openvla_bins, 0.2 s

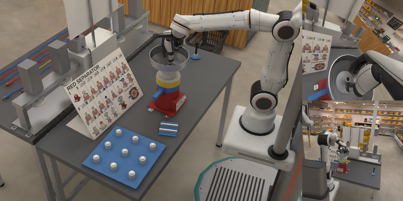R 86 -211 1822, 0 75 66, -17 -65 74, 43, tips 21 35 176, 34 98 178, 9 99 178, -14 57 94, -30 55 85. Base. Camera 2086, 0 -76 -65

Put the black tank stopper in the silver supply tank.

131 101 112 128 130 129 80 128 128 128 128 128 128 128 128 128 128 128 128 128 128 128 128 128 128
